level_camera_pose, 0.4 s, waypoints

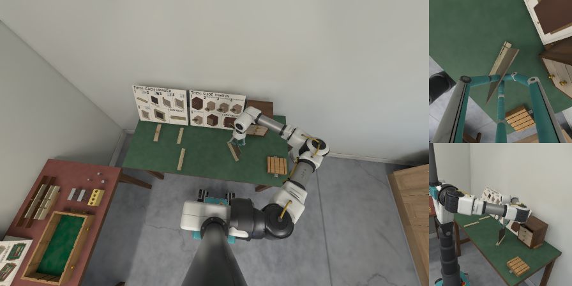R 152 1021 439, 1 100 0, 95 -1 33, 0, tips 0 -6 198, 5 4 198, -2 4 198. Base. Camera 1179, 0 92 40, 100 0 0
R538755360501600500595499533000t500500500i500500500m500500500 B500500500

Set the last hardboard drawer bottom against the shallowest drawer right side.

R537756359501600500595499532048t500528487i466479480m532478479
